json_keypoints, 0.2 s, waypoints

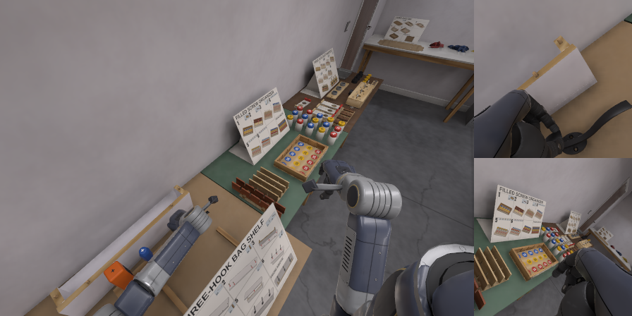R 427 -344 1218, 25 -9 -96, 91 -33 27, 42, tips 15 8 125, 15 86 126, 6 44 74, -10 40 66, -21 39 59. L 511 106 943, -1 0 -100, -74 -68 1, 1, tips 15 -35 124, 16 -58 126, 7 -45 63, -10 -42 56, -22 -42 51. Base. Camera 113 -17 1706, 69 -14 -71, -20 -98 0
{"right": {"points": [396.6, -333.0, 1333.9, 398.8, -333.4, 1210.0, 454.6, -353.7, 1226.4], "thumb": [14.9, 8.0, 124.6], "index": [15.1, 85.6, 125.8], "middle": [6.0, 43.5, 74.3], "ring": [-9.6, 40.0, 66.4], "little": [-21.3, 39.1, 59.1]}, "left": {"points": [511.3, 106.8, 1062.5, 502.7, 99.1, 942.6, 518.3, 113.4, 942.4], "thumb": [14.6, -35.4, 124.0], "index": [15.7, -58.3, 125.6], "middle": [6.8, -44.9, 63.1], "ring": [-10.4, -42.2, 56.0], "little": [-22.0, -41.5, 51.1]}, "base": [0.0, 0.0, 0.000]}

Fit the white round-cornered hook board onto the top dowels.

{"right": {"points": [396.0, -333.4, 1334.1, 398.3, -333.7, 1210.3, 454.1, -353.5, 1226.6], "thumb": [14.2, 8.7, 124.7], "index": [15.4, 85.8, 125.7], "middle": [6.0, 43.3, 74.2], "ring": [-9.8, 39.9, 65.9], "little": [-21.4, 39.1, 59.7]}, "left": {"points": [484.2, 82.1, 1068.9, 475.6, 75.8, 949.0, 491.8, 87.4, 948.9], "thumb": [16.0, -49.1, 119.6], "index": [17.6, -44.8, 120.8], "middle": [6.7, -44.9, 63.1], "ring": [-9.7, -41.6, 56.1], "little": [-21.5, -41.5, 51.0]}}
